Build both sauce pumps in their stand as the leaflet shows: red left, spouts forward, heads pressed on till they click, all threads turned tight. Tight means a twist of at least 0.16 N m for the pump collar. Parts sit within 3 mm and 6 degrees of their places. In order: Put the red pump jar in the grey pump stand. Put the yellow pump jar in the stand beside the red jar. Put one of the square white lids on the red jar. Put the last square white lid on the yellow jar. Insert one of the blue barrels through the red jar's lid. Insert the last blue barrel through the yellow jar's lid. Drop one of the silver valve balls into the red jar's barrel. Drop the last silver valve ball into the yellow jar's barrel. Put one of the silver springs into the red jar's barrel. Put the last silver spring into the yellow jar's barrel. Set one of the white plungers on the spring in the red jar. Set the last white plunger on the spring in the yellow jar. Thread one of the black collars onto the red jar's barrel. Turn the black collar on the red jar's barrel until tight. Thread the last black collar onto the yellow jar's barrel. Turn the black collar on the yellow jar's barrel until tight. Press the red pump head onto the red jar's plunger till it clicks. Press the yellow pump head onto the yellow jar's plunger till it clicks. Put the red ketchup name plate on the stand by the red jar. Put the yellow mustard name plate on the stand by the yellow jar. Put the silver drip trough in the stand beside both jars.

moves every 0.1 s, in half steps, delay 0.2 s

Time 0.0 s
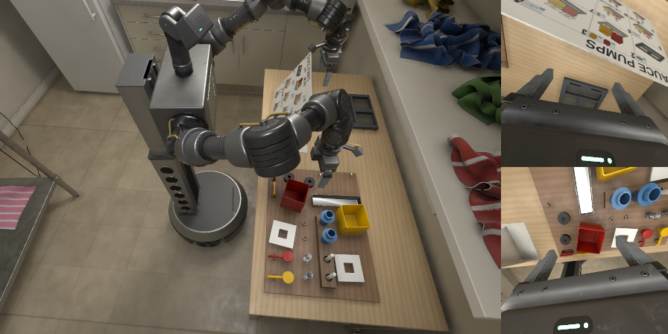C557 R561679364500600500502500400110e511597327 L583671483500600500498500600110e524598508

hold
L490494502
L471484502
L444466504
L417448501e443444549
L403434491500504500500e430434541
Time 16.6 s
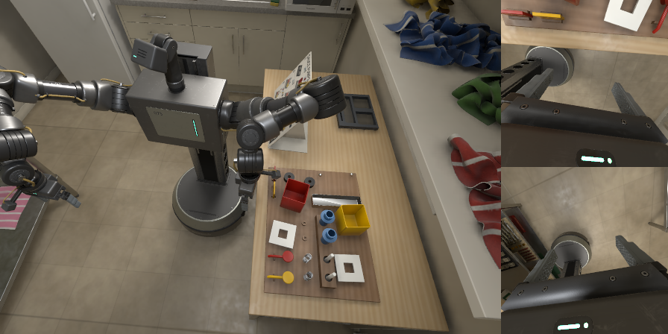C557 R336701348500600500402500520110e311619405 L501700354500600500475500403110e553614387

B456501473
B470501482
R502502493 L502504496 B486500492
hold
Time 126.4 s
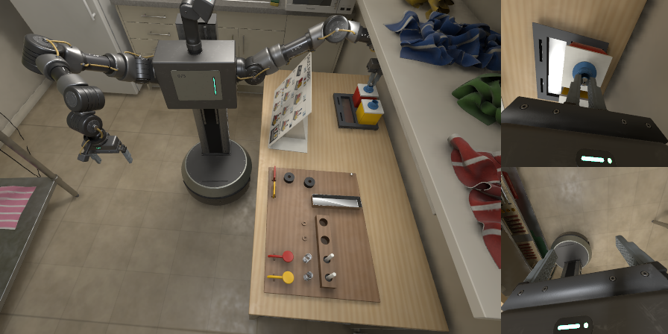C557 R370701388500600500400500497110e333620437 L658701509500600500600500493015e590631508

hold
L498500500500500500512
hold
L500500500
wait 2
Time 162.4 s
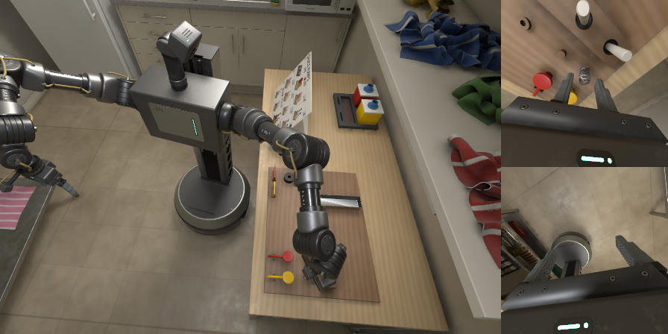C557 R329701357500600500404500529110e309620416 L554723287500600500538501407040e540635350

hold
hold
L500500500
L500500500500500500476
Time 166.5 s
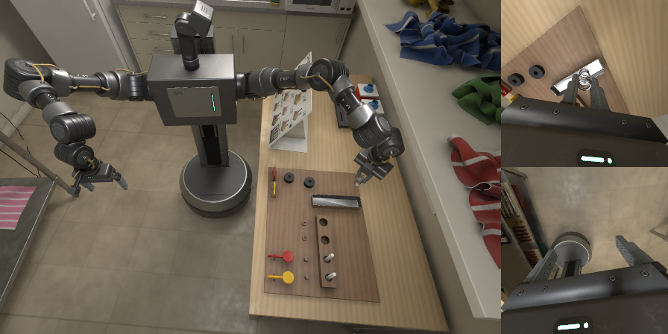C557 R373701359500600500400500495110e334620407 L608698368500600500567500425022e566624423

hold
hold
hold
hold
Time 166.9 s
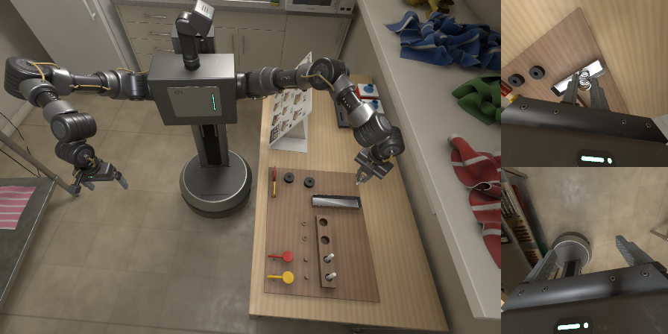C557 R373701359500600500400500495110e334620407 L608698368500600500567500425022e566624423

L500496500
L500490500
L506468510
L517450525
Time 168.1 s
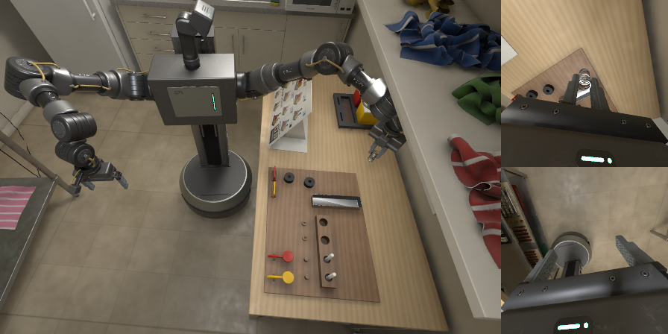C557 R373701359500600500400500495110e334620407 L624688392500600499567500425022e571618437

L554492608
L552494608
L548494608
L544492610
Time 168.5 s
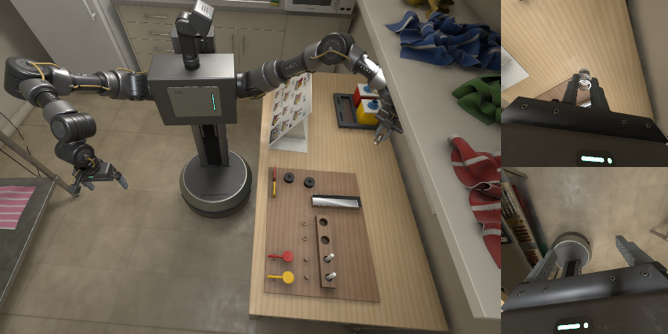C557 R373701359500600500400500495110e334620407 L636687415500600499567500425022e576616451

L542492612
L540492613
L536494615
L532494615
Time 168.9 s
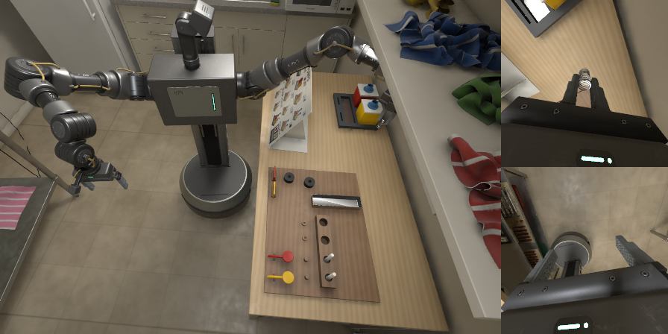C557 R373701359500600500400500495110e334620407 L644685433500600499567499425022e579616459

L530494617
L528492617
L526492613
L522496605
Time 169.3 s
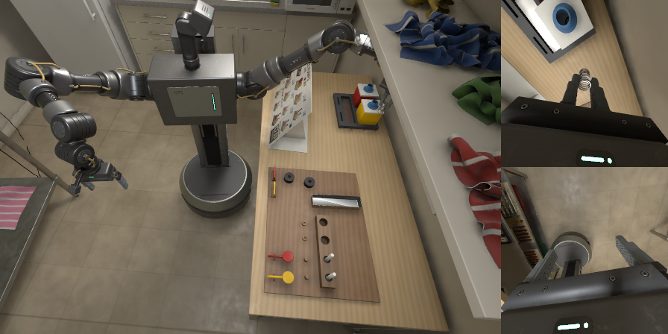C557 R373701359500600500400500495110e334620407 L650684456500600499567499425022e581617469

L517514581
L510532556
L505538528
L502532510
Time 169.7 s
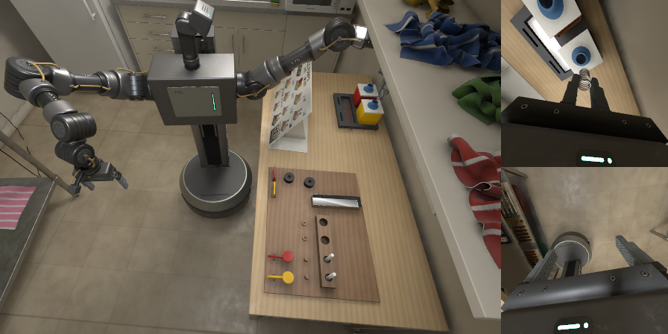C557 R373701359500600500400500495110e334620407 L655685477500600499567499425022e584620478

L500520500
L498514498
hold
L500504500
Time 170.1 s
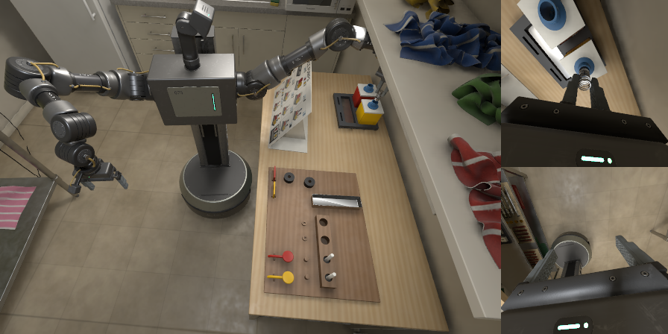C557 R373701359500600500400500495110e334620407 L656691479500600500567500425022e585622480

L500502500500500502500
hold
hold
hold
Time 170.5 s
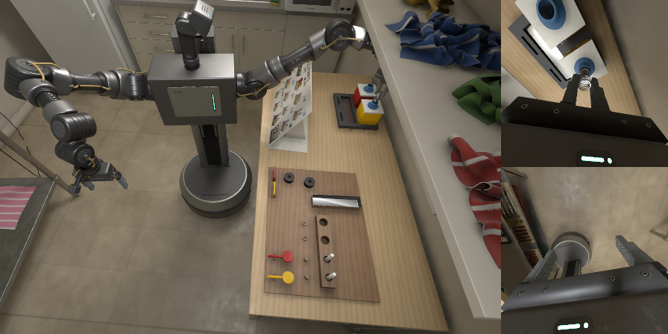C557 R373701359500600500400500495110e334620407 L655692479499600500567500425022e585622480

hold
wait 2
L500502500500500498500
L500504500
L500506500502500498500
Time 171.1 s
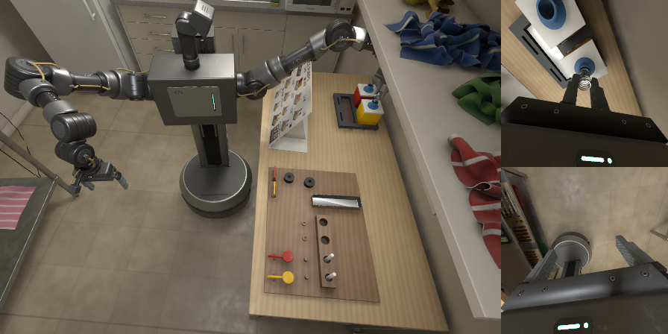C557 R373701359500600500400500495110e334620407 L656692479499600500567500425022e585622480

L500508502
L500510500
L500512500
L500512500
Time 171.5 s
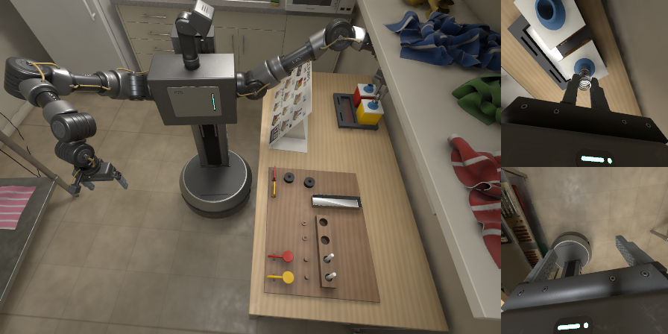C557 R373701359500600500400500495110e334620407 L656693479500600501567500425022e585622480

L500510500
L500510500
L500510500
L500512500
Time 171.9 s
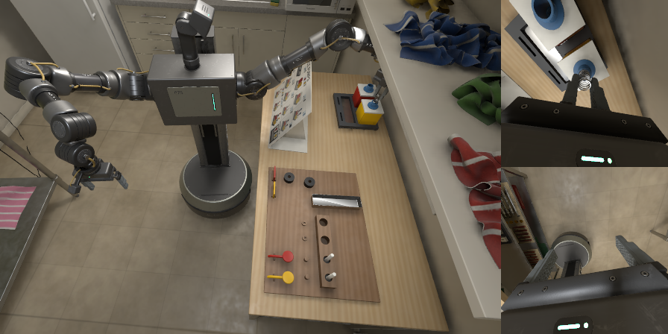C557 R373701359500600500400500495110e334620407 L656696479500600501567500425022e585623481

L500510502
L500510500
L498510500
L498512500
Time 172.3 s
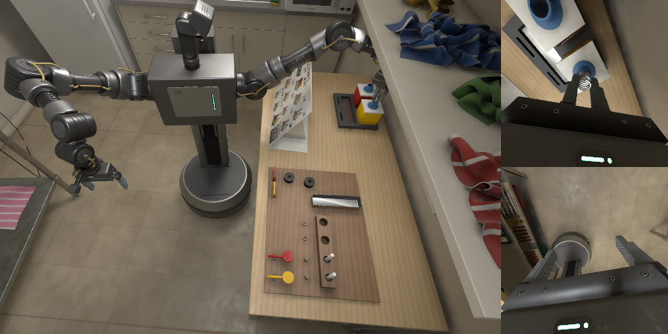C557 R373701359500600500400500495110e334620407 L656698479500600501567500425022e586624482

L500512500
L500510500
L500508500
hold
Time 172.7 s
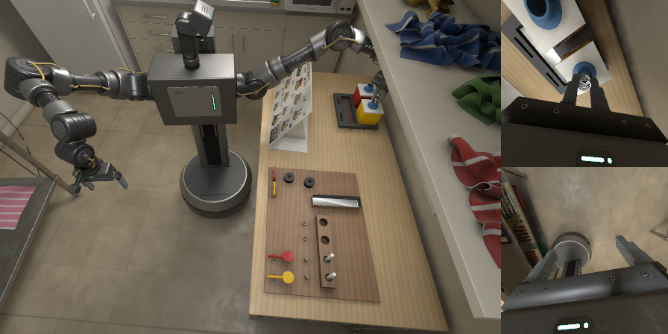C557 R373701359500600500400500495110e334620407 L656700479500600501567500425022e586624483

hold
L500500500
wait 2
L500500500500500500511
hold
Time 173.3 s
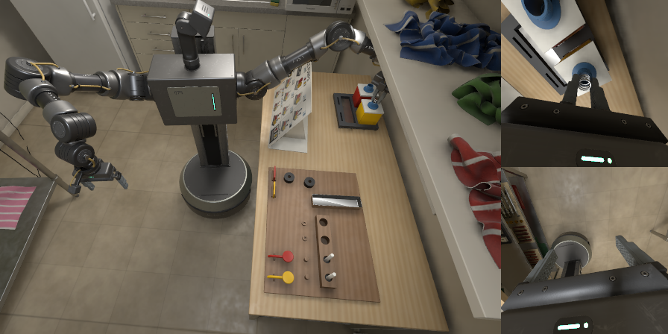C557 R373701359500600500400500495110e334620407 L656701479500600501567500425022e587625483

hold
hold
L500494502
L500486502
L500480500
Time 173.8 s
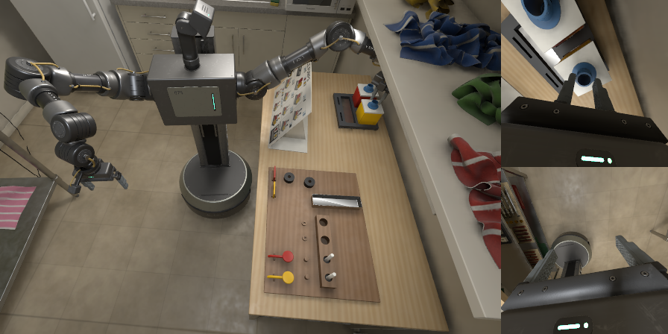C557 R373701359500600500400500495110e334620407 L656701479500600501567500425033e587625483

L498480500
L498486500
hold
L500498500
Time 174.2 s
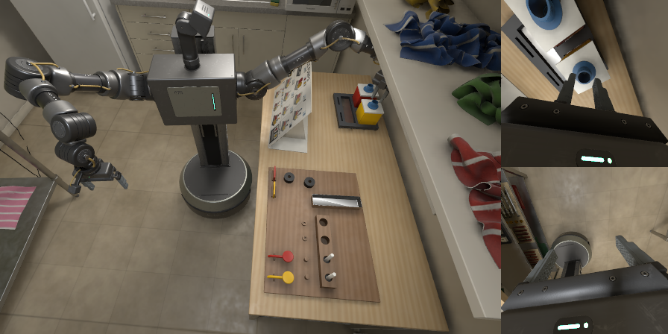C557 R373701359500600500400500495110e334620407 L656698479500600501567500425033e586624482

hold
hold
B501500499
B506500490
B516500475
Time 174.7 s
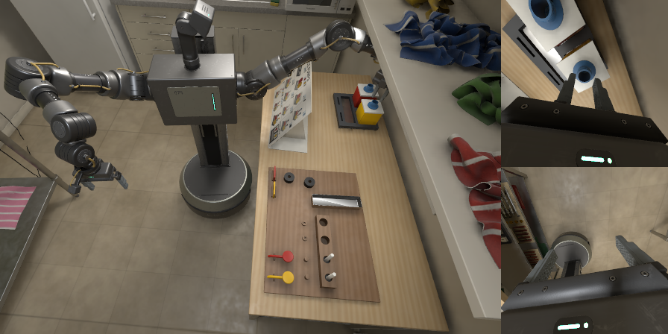C557 R373701359500600500400500495110e334620407 L656697479500600501567500425033e586623482

R496502496 L498500492 B527499459
L497498486 B537499450
L497498488 B543498443
R498502498 B544498439
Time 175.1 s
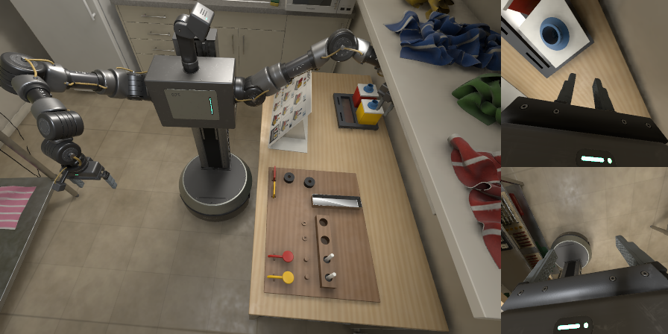C557 R357700359500600500400500507110e325620411 L653697443500600500557500418033e584624454

L498498500500502500500 B542498439
B536499449
B527500462
L502500506 B516500478
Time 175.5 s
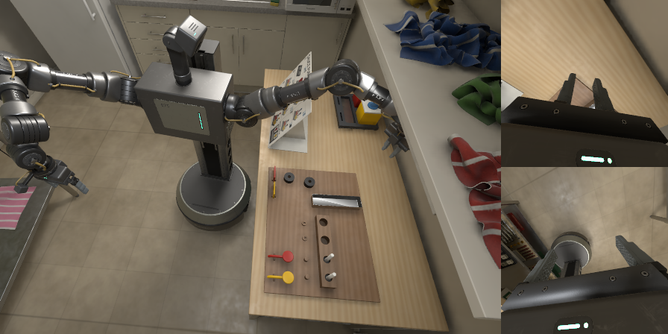C557 R336701358500600500403500523110e314620414 L641697392500600501542501409033e576624420

R506496504 L505502509
L507502512
hold
R500500500
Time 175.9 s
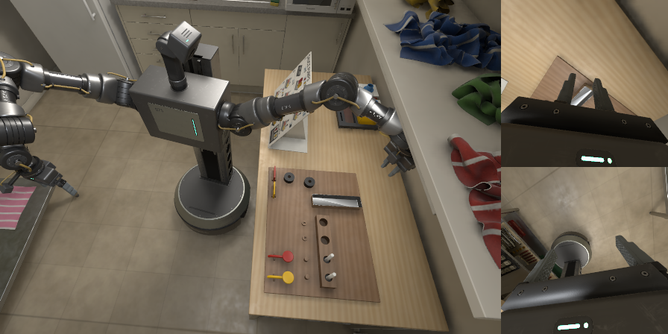C557 R330701357500600500404500528110e309620416 L636697378500600501538501407033e571623404

L496498495
hold
hold
hold
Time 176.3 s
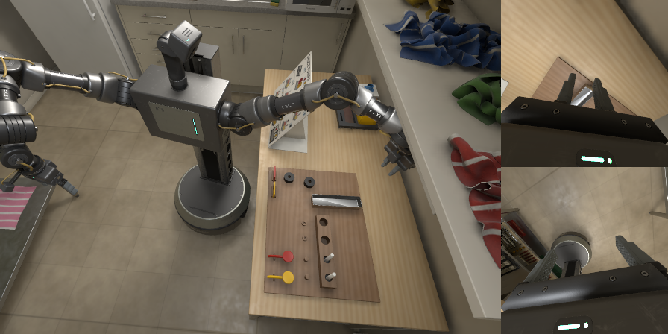C557 R329701358500600500404500529110e309620416 L635697377500600501537500407033e571623403

hold
hold
L496480495
L489464487
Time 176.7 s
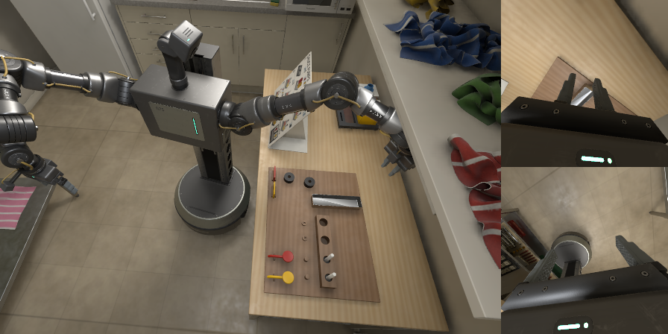C557 R329701358500600500404500529110e309620416 L636697377500600501537500407033e571623403

L467460461
L444474434
L427490413
L419502405
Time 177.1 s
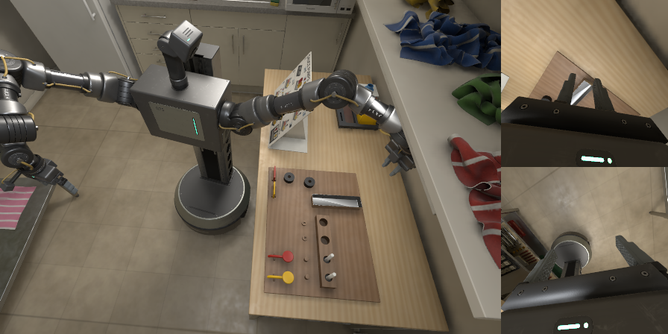C557 R329701358500600500404500529110e309620416 L632692372500600500537500407033e568621401

L418508403
L419510405
L419510405
L418510403
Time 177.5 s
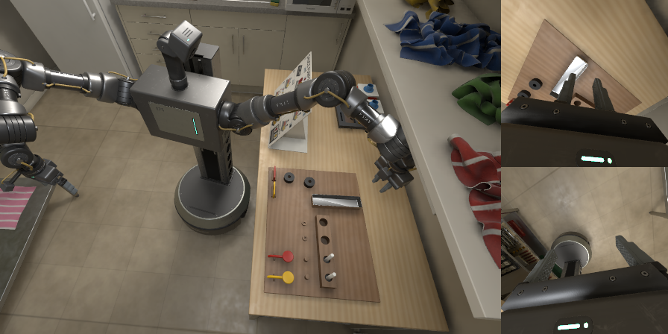C557 R329701358500600500404500529110e309620416 L617692354501600501537501407033e563616397

L418510401
L420510403
L421508404
L419508405498498501500
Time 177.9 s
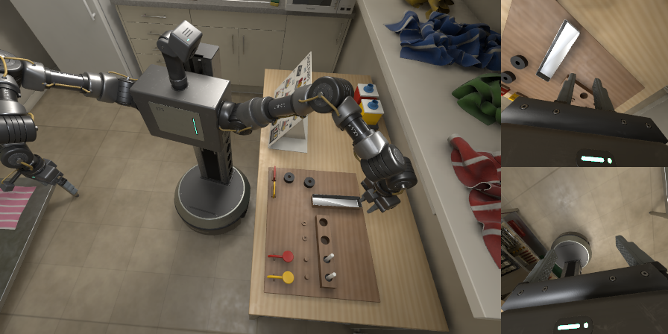C557 R329701358500600500404500529110e309620416 L601694335501600501537501407033e559616388

L419508405
L418510403
L422510406
L430512416
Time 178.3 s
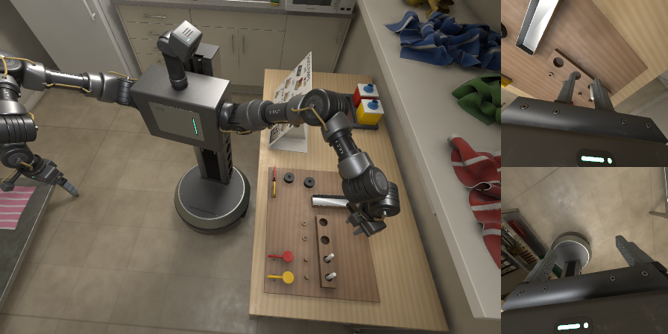C557 R329701358500600500404500529110e309620416 L585696317501600501538500408033e552617377

L446524435
L463536456
L483542479
L495538493
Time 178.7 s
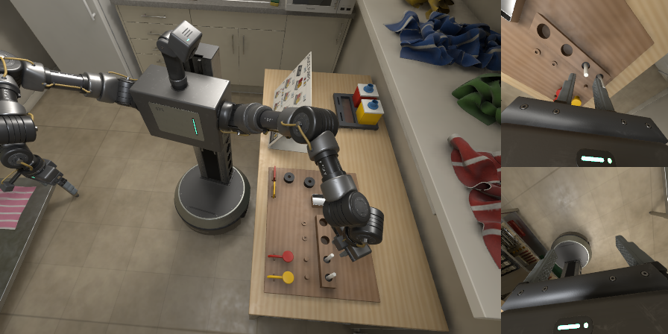C557 R329701358500600500404500529110e309620416 L573699302501600501538500407033e544621364

L502526499
L500514500
hold
hold
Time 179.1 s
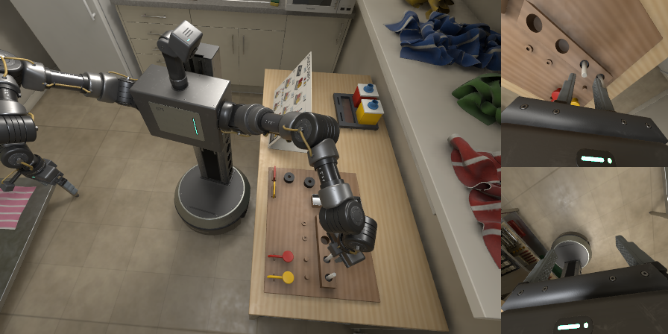C557 R329701358500600500404500529110e309620416 L572706300500600500538500407033e545625362

hold
hold
L501514504
L503528503
L503548503
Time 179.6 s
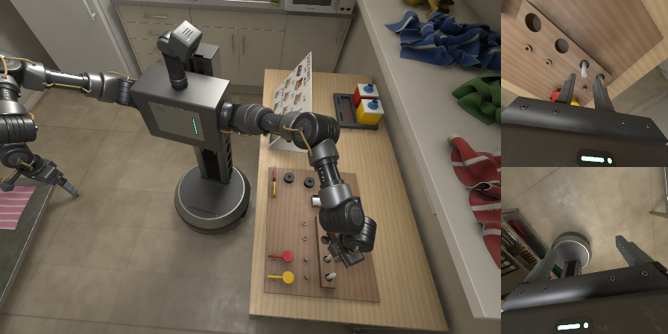C557 R329701358500600500404500529110e309620416 L571706300500600500538500407033e546625362

L503558501
L500556500
L498540501
L498524501498500501500
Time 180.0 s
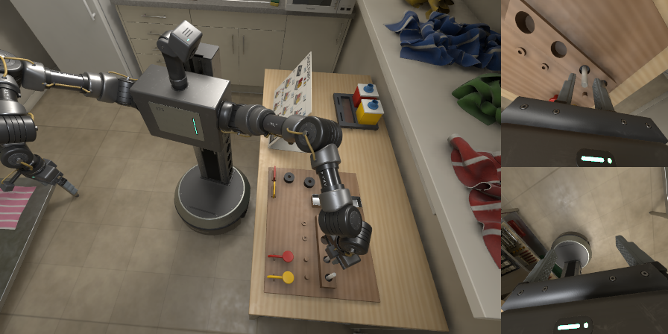C557 R329701358500600500404500529110e309620416 L572716301500600500538500407033e549629362

L500510500
L500504500
hold
L500500500500500500474
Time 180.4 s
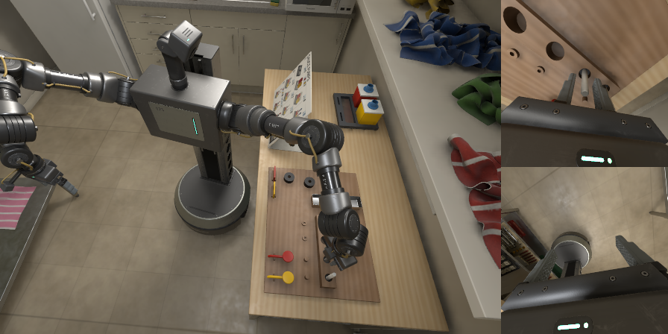C557 R329701358500600500404500529110e309620416 L572720301500600500538500407033e551632362

L500500500
hold
hold
hold
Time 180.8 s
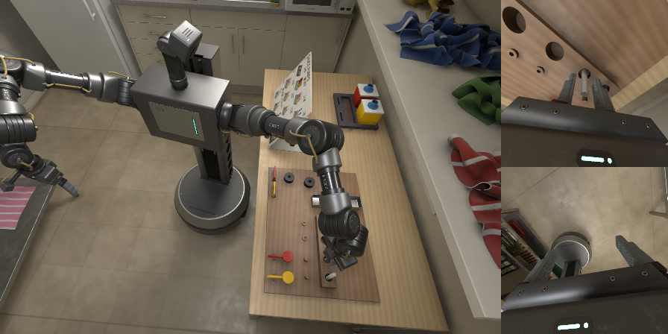C557 R329701358500600500404500529110e309620416 L572720301500600500538500407017e551632362

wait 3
L500486500
L500470500
L498452501
L498444501
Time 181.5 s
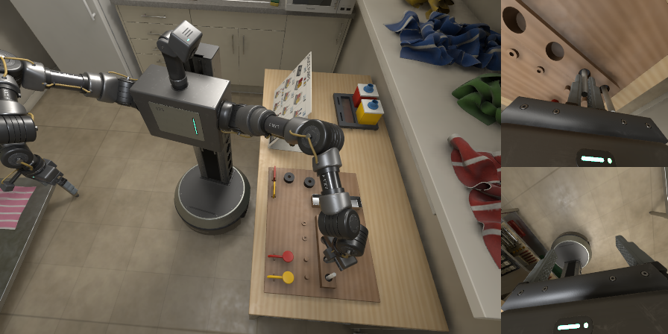C557 R329701358500600500404500529110e309620416 L572719301500600500538500407011e550631362

L500452500
L500468500
L500486500
hold
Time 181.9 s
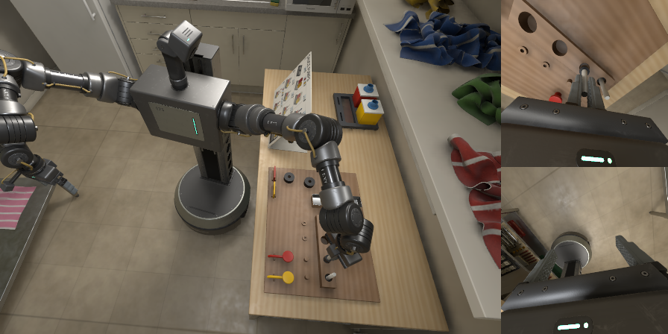C557 R329701358500600500404500529110e309620416 L572710301500600499538499407011e548627363

hold
hold
B499500501
B493500506
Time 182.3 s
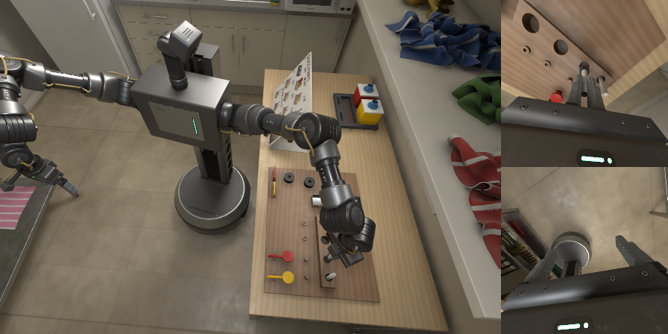C557 R329701358500600500404500529110e309620416 L572709301500600500538500407011e547626363

B481500516
B468499529
R505494509 L506496510 B455498542
L508496512 B445497550
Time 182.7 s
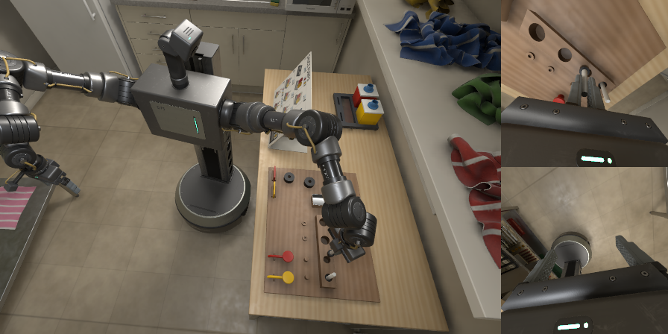C557 R332702359500600501404500527110e310620418 L576709307500600501540500408011e549626367

R506496504 B438497553
B436496555
B435496556
R498500498 B437496553
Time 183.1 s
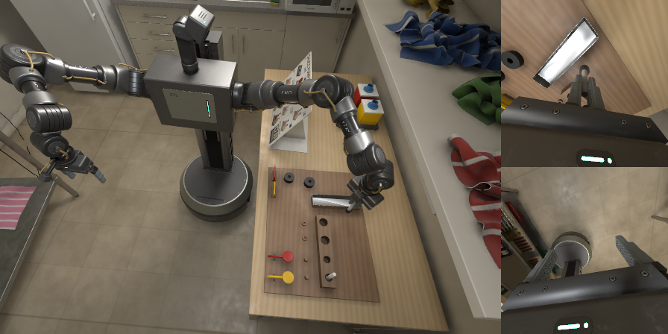C557 R357701371500600500401500511110e325620424 L605709359500600500554500416011e570626415

R500498500 B444497546
B453498539
B466498528
R496506492 B478499517
